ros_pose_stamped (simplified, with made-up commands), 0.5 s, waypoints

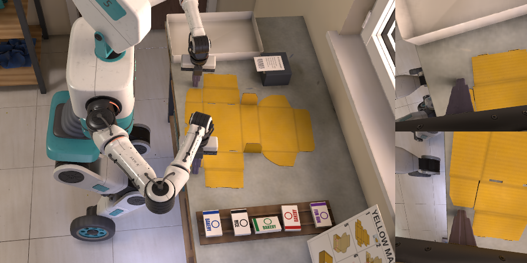R 362 -259 16, 0 -12 -99, 100 -5 0, 0. L 382 143 16, 1 12 -99, 100 -5 0, 0. Base. Camera 203 -1147 1613, 9 55 -83, 100 -5 7
right_pose: {position: {x: 0.3616, y: -0.2587, z: 0.0164}, orientation: {x: 0.723, y: 0.688, z: -0.043, w: 0.043}}
right_gripper: {position: 0.0000}
left_pose: {position: {x: 0.3825, y: 0.1435, z: 0.0160}, orientation: {x: -0.724, y: -0.687, z: -0.043, w: 0.041}}
left_gripper: {position: 0.0000}
base: {forward: 0.0000, left: 0.0000, turn_left: 0.000}

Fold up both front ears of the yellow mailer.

right_pose: {position: {x: 0.3623, y: -0.2417, z: 0.0125}, orientation: {x: 0.723, y: 0.688, z: -0.041, w: 0.043}}
left_pose: {position: {x: 0.3820, y: 0.1264, z: 0.0124}, orientation: {x: -0.724, y: -0.687, z: -0.045, w: 0.042}}
base: {forward: -0.0001, left: 0.0000, turn_left: 0.000}
